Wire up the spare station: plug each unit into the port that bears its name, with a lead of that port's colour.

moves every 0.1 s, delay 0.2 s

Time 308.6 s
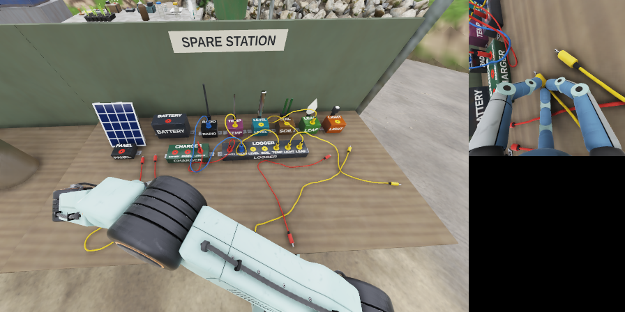C554 R435641310556570545446572456007t500482646i509501644m492501644e476560263 E497554

hold
hold
hold
hold
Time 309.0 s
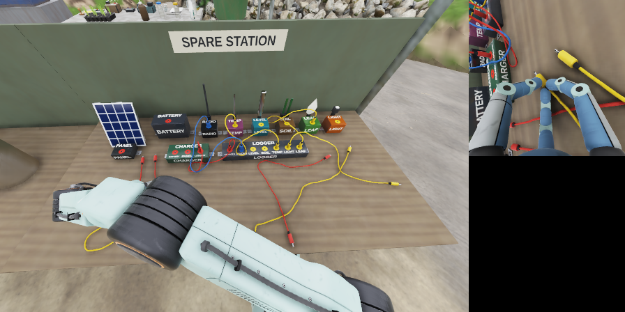C554 R435641310556570545446572456008t500482646i509502644m492502644e475560263 E497554

R497485502
R493470504500499501500
R486460506501495504500
R479457509501490508500
R473458511501485510500
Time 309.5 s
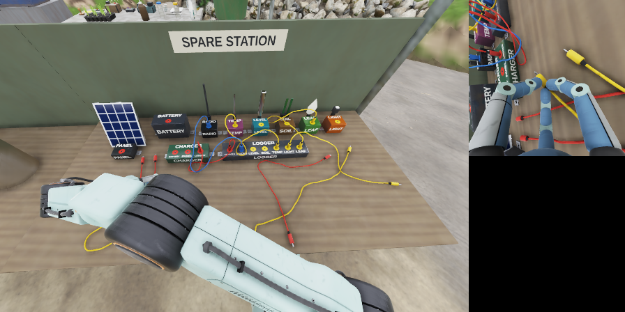C554 R432633311554570546446571455008t500482646i509502644m492502644e476557263 E497554

R468463512501481510500
R464470511502478509500
R461476511503475507500
R460485510503473504500
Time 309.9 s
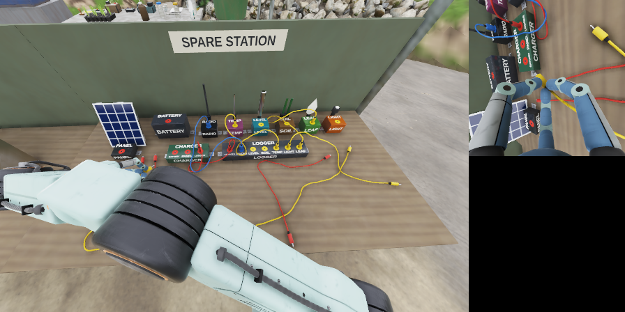C554 R419616316531576557449564443008t500482646i509502644m492502644e481548261 E497554

R460493509504472502500
R460501508504471500500
R460508507505470497500
R463516506506471496500
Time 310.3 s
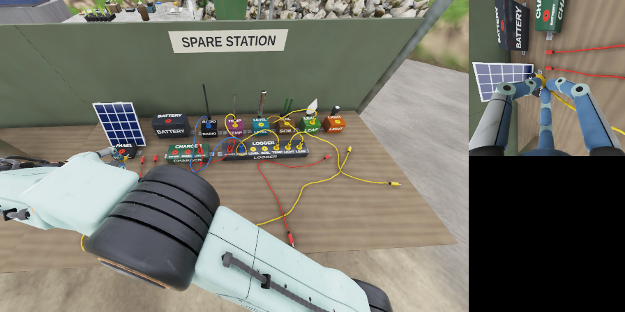C554 R401610321502574567471565430008t500482646i509502644m492502644e482545259 E497554

R465524504506471495500
R469532502506472493500
R474539501505474492500
R480543500503481494500
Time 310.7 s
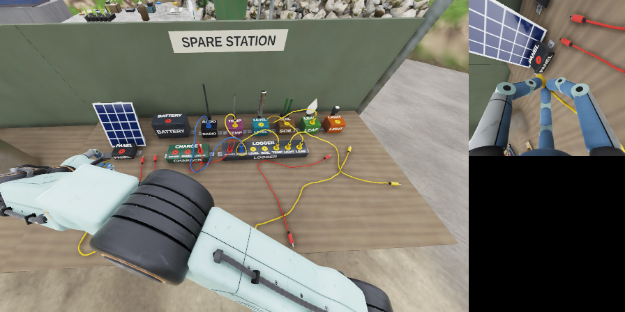C554 R384617323478569569507571430008t500482646i509502644m492502644e480549260 E497554

R486543498502488496500
R493537498
R498528499
R499515500
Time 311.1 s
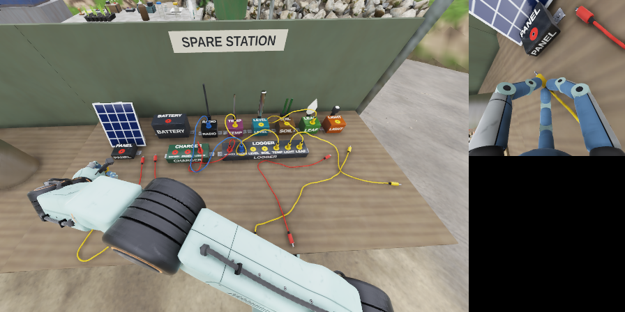C554 R376635322468569565530573438008t500482646i509502644m492502644e475559262 E497554

R500505500
hold
hold
R500499500i507507502m492508503
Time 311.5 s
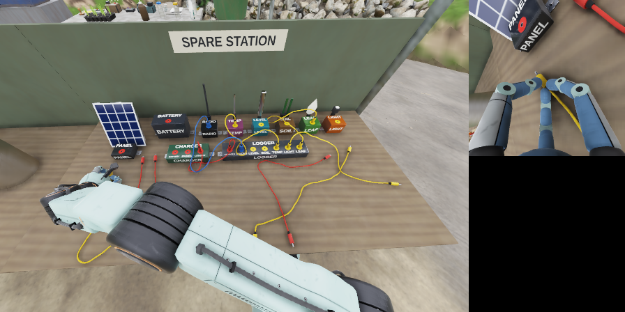C554 R376641322467569565530573438008t500482646i509502644m492502644e474563263 E497554

R500497499i509509503m490509503
R502484497i509508503m490509503
R505471495i504503501m496503501
R512460497500504502500i500499500m500499500
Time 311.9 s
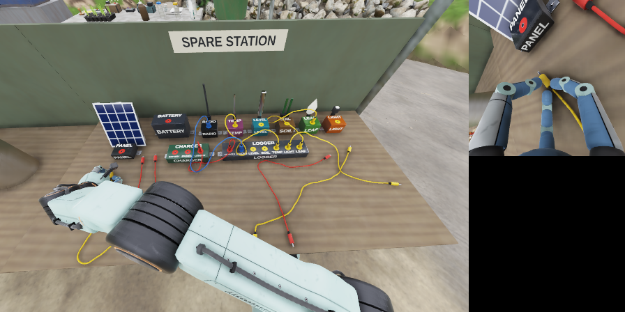C554 R376639322467569565530573438019t500482646i515509646m485509646e474562262 E497554

R519459504500509503500
R530470515500513502500
R538487524499515499500i499499500m501499500
R540506528499514497500
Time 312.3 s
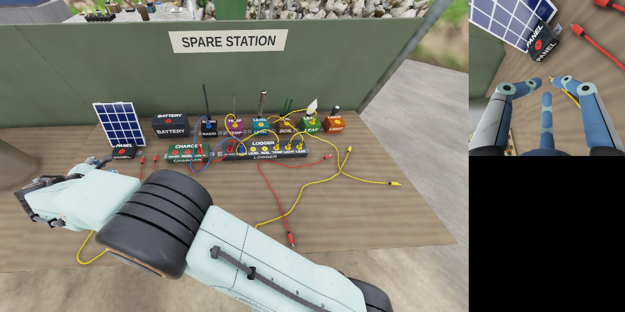C554 R382623322471567568522574436021t500482646i517509647m484510647e479551261 E497554

R536518526499511496500
R525523518499507497500
R514523509
R506516503
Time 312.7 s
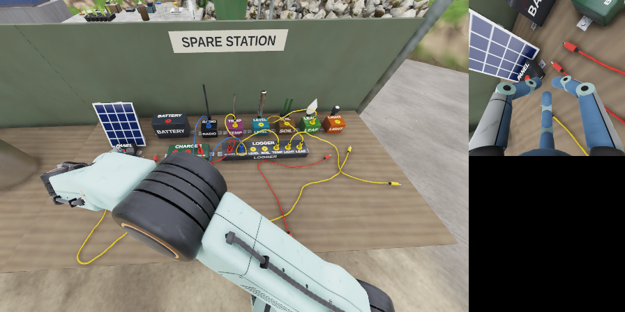C554 R399626333486569571513572432020t500482646i516509647m484509647e484547266 E497554

R501508501
R500503500
hold
R500500500
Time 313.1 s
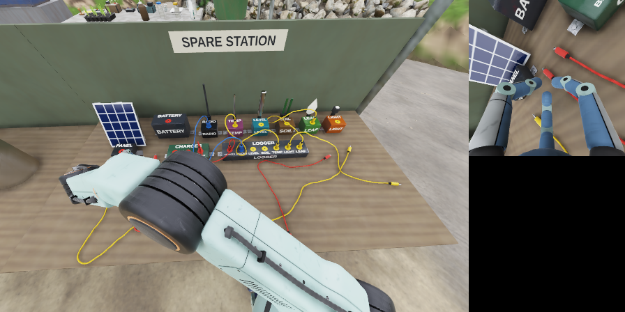C554 R401632335487570571512572431020t500482646i516509647m484509647e483549268 E497554

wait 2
R500505503500497500500
R501511505500495500500
R500513509
R498512513
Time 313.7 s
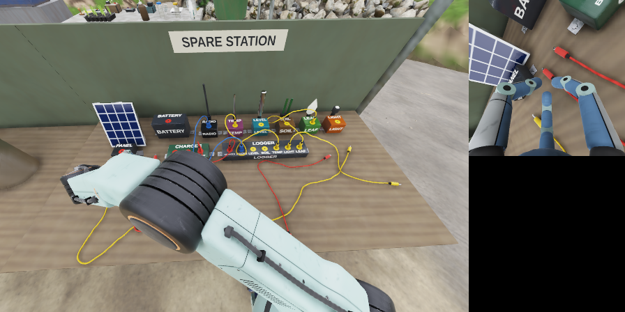C554 R401633335486570570513572432020t500482646i516509647m484509647e484550268 E497554

R498512511
R499512506
R499508502
R500505501
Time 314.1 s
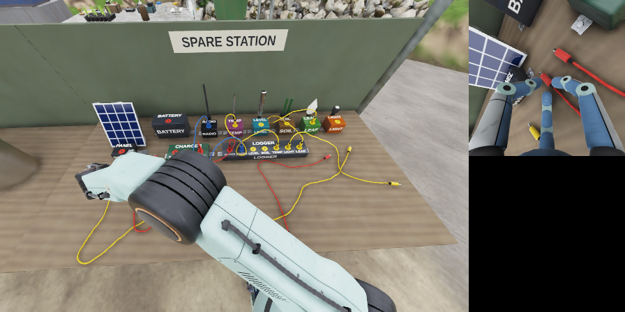C554 R401639340484570570515572432020t500482646i516509647m484509647e483553271 E497554

Ri500501500
Ri500502500
Rm500502500
Ri500503501m500503501
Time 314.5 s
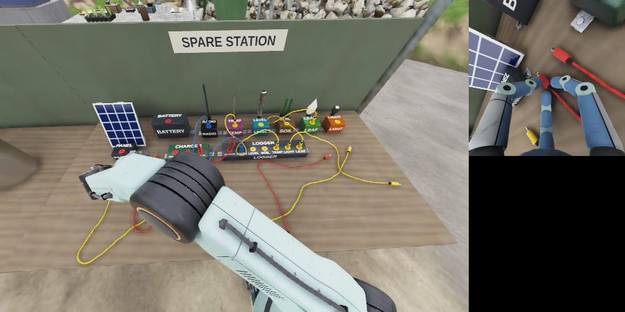C554 R400641340484570570515572432018t500482646i515507646m485507646e482555271 E497554

R500503500i500504501
R500504500m499504501
R500506500i501504501
Ri501505501
Rm499505501
Ri501507502m499506502
Rm499507502
Ri490497500m510497500
Ri482492491m518492491
Ri483493491
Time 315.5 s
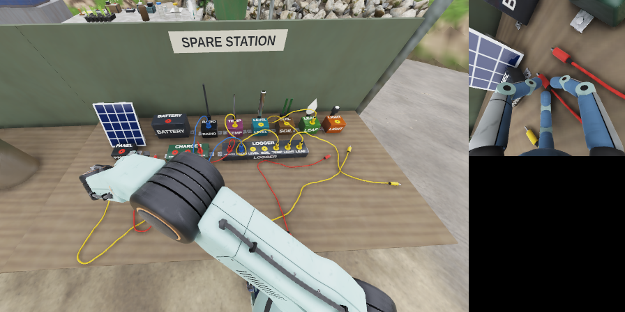C554 R400641340484569570515572432018t500482646i515506646m485506646e482555271 E497554

Ri490499495m510499495
hold
hold
Ri492501496m509501496
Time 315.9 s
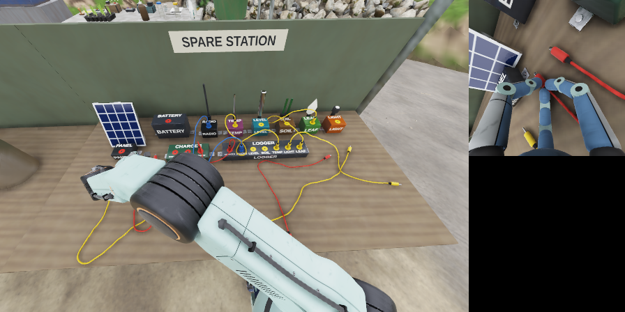C554 R400642340484570570515572432007t500482646i509501644m491501644e482555271 E497554

hold
hold
hold
R499484501500502500500
R499467501500506500500
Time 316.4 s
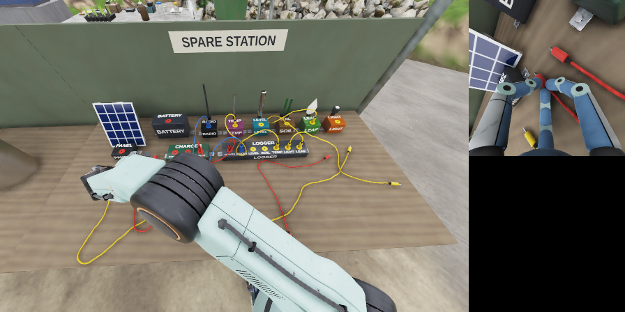C554 R400642340484570570515572432008t500482646i509501644m492501644e482555271 E497554

R503456495500512500500
R508453487500517500500
R513456479500522500500
R516462473500525500500
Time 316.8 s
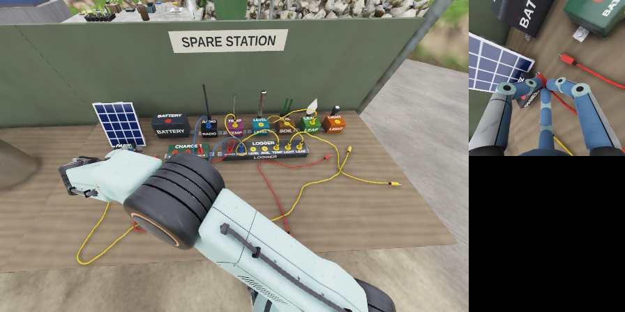C554 R401628339493570571506572431008t500482646i509502644m492503644e482552269 E497554

R519468470500527499500
R522473468500528499500
R526479465499528500500
R530485464499527500500
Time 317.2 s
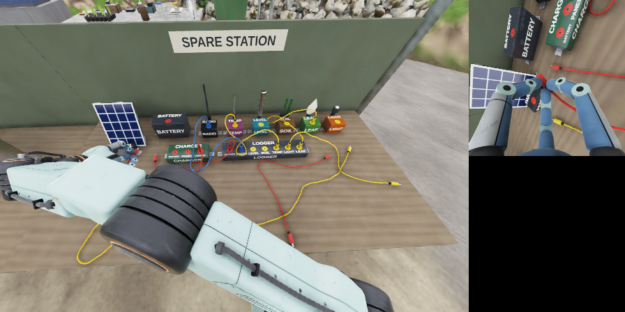C554 R410611328519570569481572433008t500482646i509503644m492503644e480550263 E497554

R534493464500527499500
R535501464500527499500
R537507465500527499500
R538512469500526499500
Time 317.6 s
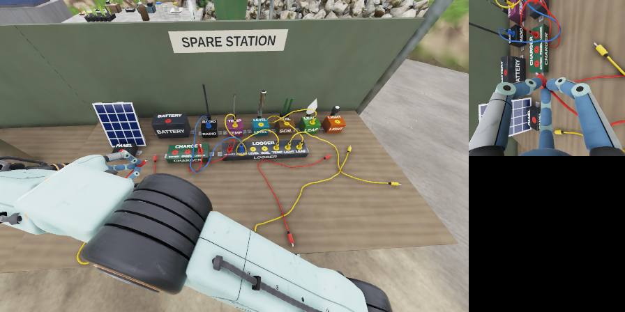C554 R424606312544570556456571446008t500482646i509503644m492503644e480548258 E497554

R539516470499525499500
R540517470499524500500
R540517472500524500500
R542518473500524500500
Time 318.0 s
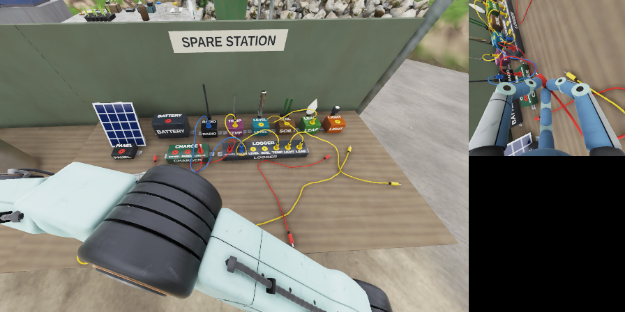C554 R441612298561570537440572465008t500482646i509503644m492503644e483543258 E497554

R544518476499523500500
R548517478499522500500
R551516483499515500500
R554515488499508500500
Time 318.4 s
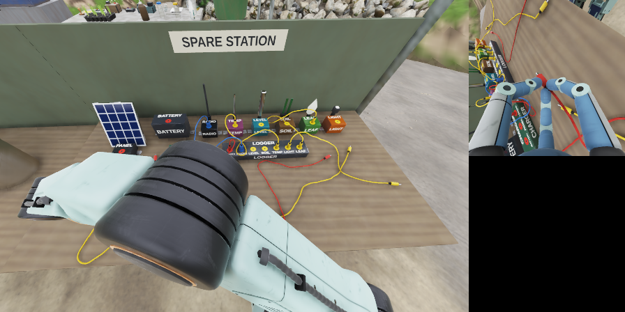C554 R460619286570570515431571487008t500482646i509503644m492503644e490536261 E497554

R556514494
R555514501500500500500
R555515506500498499500
R553517509500497499500
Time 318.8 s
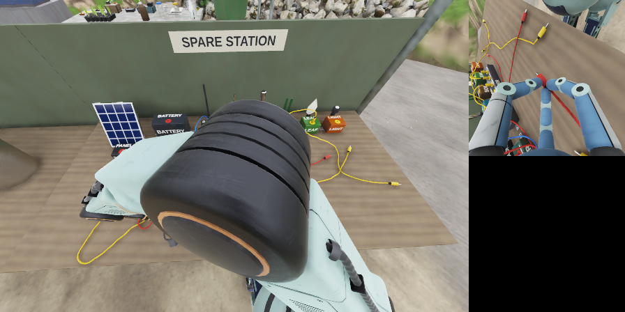C554 R483625282571570507430571494008t500482646i509503644m492503644e502527263 E497554

R548522512500496500500
R540525513500496500500
R529523512500496500500
R519519509501496500500
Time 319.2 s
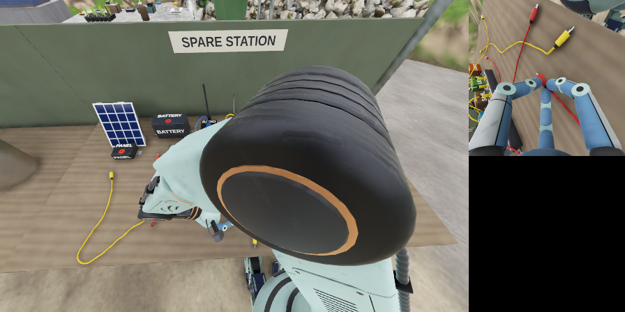C554 R505634286571570510431571490008t500482646i509503644m492503644e512522265 E497554

R511511505
R504504501500499500500
hold
hold
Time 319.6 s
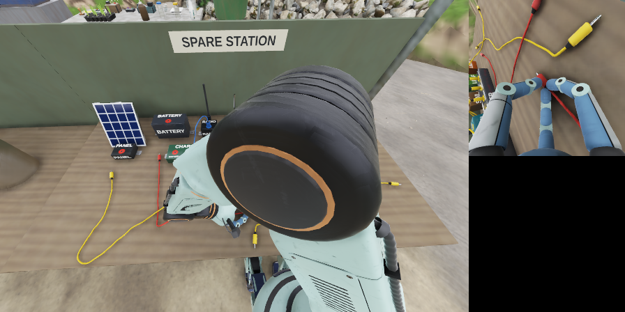C554 R512640289570570514431572488008t500482646i509503644m492503644e513523268 E497554

R499499500i507507503m492507503
R498497501i508508503m490508503
R491486504i509508503m490508503
R483474508i504503501m496503501
R473467513501499501500i500499500m501500500
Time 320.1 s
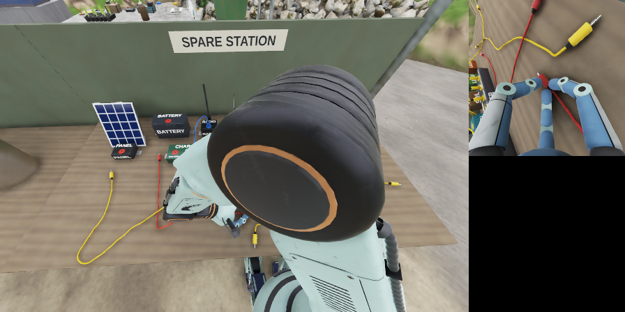C554 R512640289570570514431571487016t500482646i513507646m487507646e513523268 E497554

R465464518501497503500
R461464519501493503500
R459466517502490503500
R455468514502489502500m500499500
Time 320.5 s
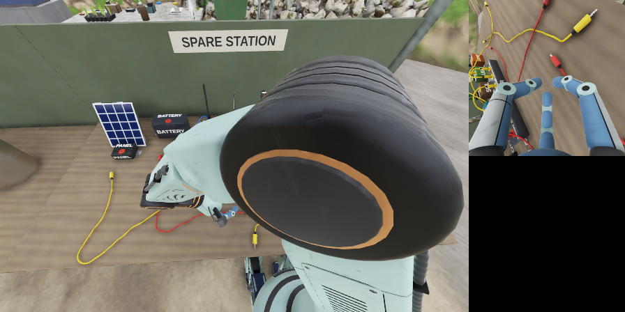C554 R501627295568571516430570487021t500482646i516509647m484510647e515520265 E497554

R452471512501488500500
R450476509500488499500
R448481506500488499500
R445487503501489499500
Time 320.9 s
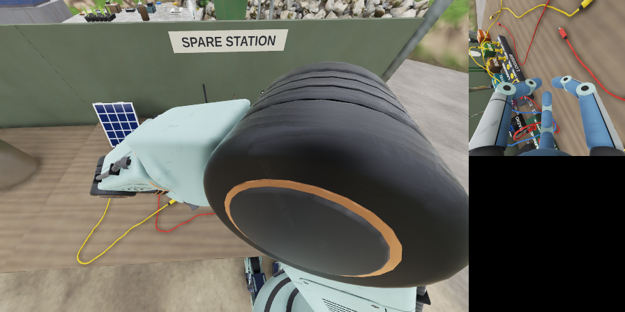C554 R481613301563573527431568477020t500482646i516509646m484509647e512521263 E497554

R445494501501490499500
R445503499500491499500
R446511497500492498500
R450523495500493497500
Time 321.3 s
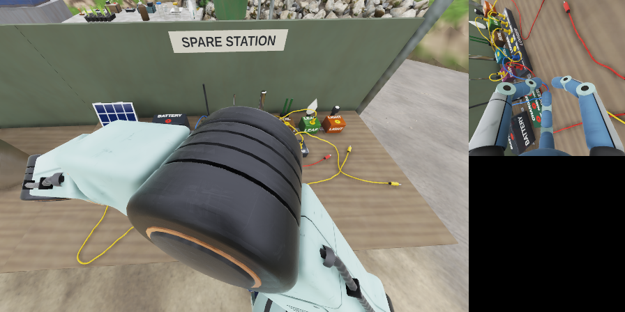C554 R458606303559572537436569466020t500482646i516509646m484509647e499529261 E497554

R455534492500494497500
R469544489500496498500
R483548486500498499500
R497538484
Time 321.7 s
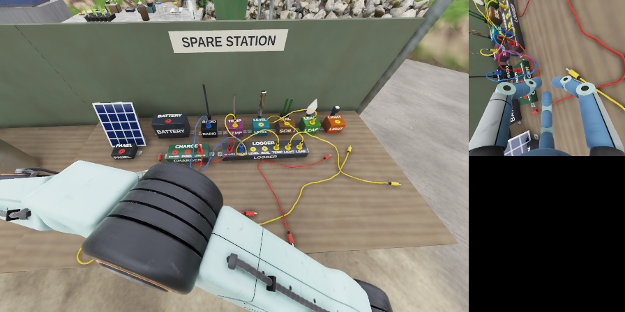C554 R436615301558570542443571460020t500482646i516509646m484509647e481546259 E497554

R506525483
R507513487
R503506494
R501502499
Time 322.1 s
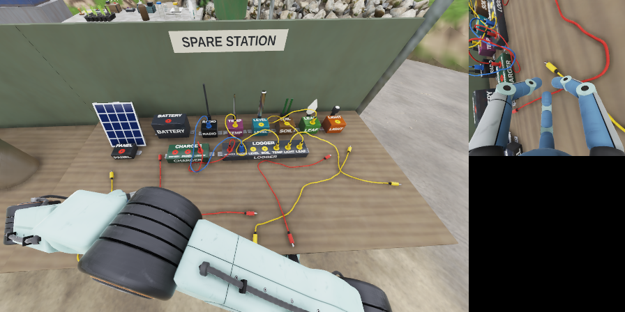C554 R433631295558569543444572459020t500482646i516509646m484509647e476553256 E497554

hold
R500500500
hold
hold
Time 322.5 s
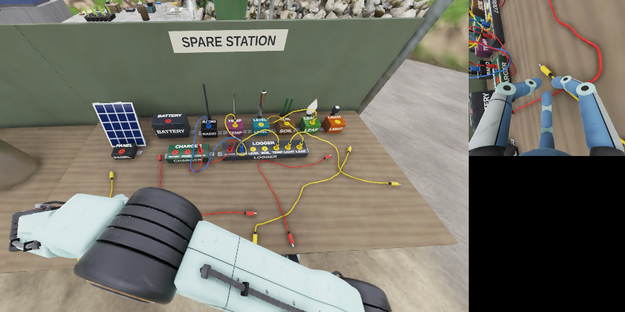C554 R434632293558569543444572459020t500482646i516509646m484509647e476553256 E497554

hold
R507506502500497500500
R513511505500495500500
R514512507
R512512508500499500500
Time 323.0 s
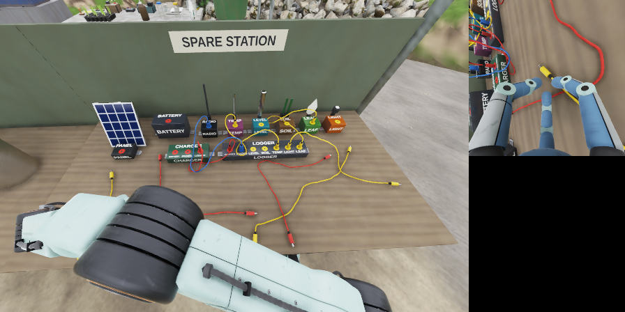C554 R436634294556569545445572457020t500482646i516509646m484509647e477552256 E497554

R508513507
R505511504
R502508502
R500505501m500501500
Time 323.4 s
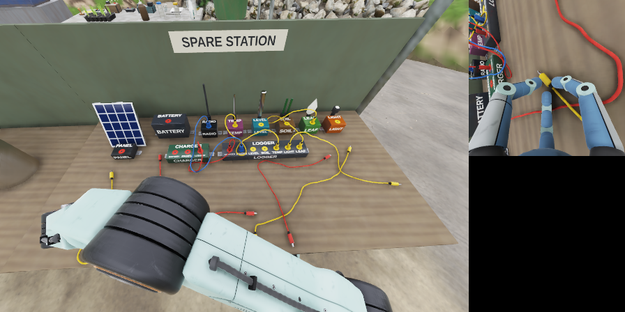C554 R440640297556569546446572456020t500482646i516509646m484509647e479550258 E497554

Ri500503501
Rm499504501
R501503500i500505501m499505501
Ri500506502m499506502
Ri488497499m511496499
Ri482493491m518493491
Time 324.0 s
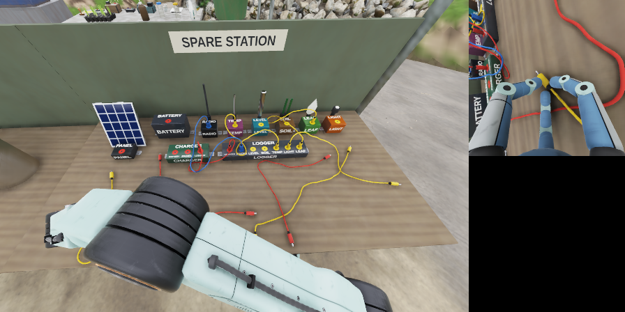C554 R440641297555569546446572456017t500482646i515505645m485506645e478551259 E497554

Ri484494491m516494491
Ri490499494m511498494
Ri490501496m511501495
Rm511501496
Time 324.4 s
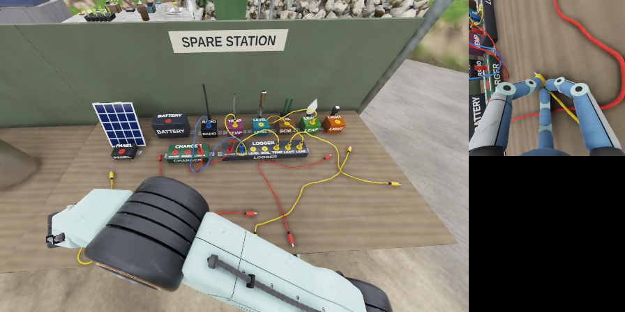C554 R441641297556569546446572456007t500482646i508501643m491501643e478551259 E497554

hold
hold
hold
hold
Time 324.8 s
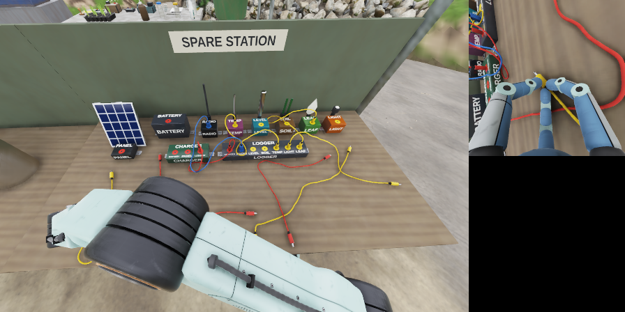C554 R441641297556569546446572456008t500482646i509502644m492502644e478551259 E497554

R502484503
R505467507
R517458508497501502500
R530457508494503504500
R540459509490506506500
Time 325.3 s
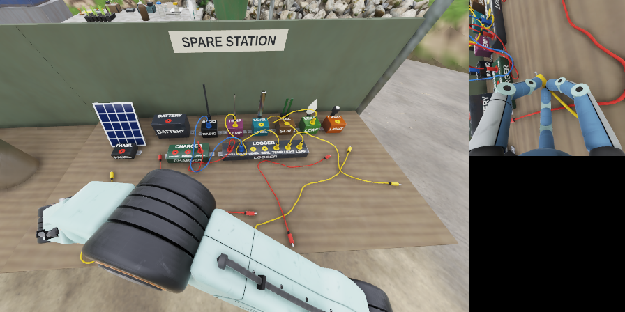C554 R442632299555570545446571456008t500482646i509503644m492503644e481547259 E497554

R547466508488509507500
R551472507487510508500
R552476507487511509500
R552479508488513511500
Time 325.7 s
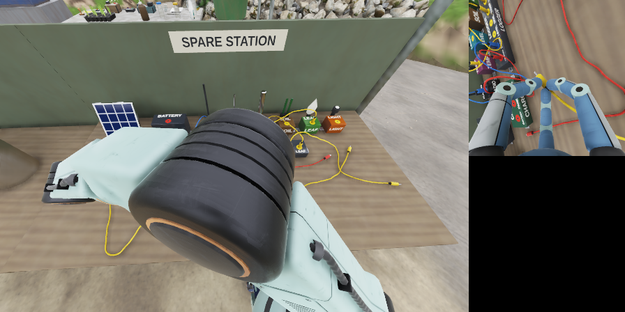C554 R460617302551581529435559452008t500482646i509503644m492503644e500528262 E497554

R554481508488515512500
R555483508489516513500
R554485508491518514500
R553487508493520515500
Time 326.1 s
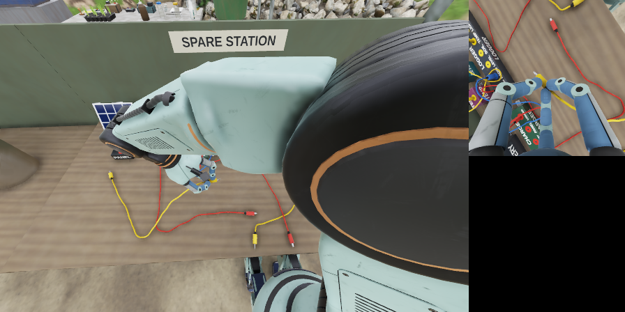C554 R483608304539592504417537458008t500482646i509503644m492503644e524515263 E497554

R552488508495521515500
R550490508498522515500
R548491508500523516500
R547492509502524517500
